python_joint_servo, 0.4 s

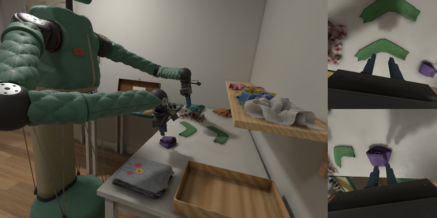R joints 58 42 -77 111 -108 65 71, 686 -41 872, 6 43 -90, -9 -90 -43, 20. L joints 58 58 -66 114 -119 84 52, 744 313 953, 26 0 -97, 0 -100 0, 36. Torso joints 752. Base. Camera 931 -849 1213, -29 92 -25, 94 32 8
right.servo_j([1.015, 0.732, -1.350, 1.943, -1.893, 1.130, 1.240])
right.gripper.move(0.020)
left.servo_j([1.006, 1.012, -1.150, 1.990, -2.080, 1.458, 0.916])
left.gripper.move(0.036)
torso.move(0.752)
base.move(0.000, 0.000, 0.000)

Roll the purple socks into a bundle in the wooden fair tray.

right.servo_j([1.107, 0.645, -1.429, 1.945, -1.990, 1.323, 1.373])
left.servo_j([1.005, 1.012, -1.151, 1.990, -2.081, 1.457, 0.916])
torso.move(0.753)
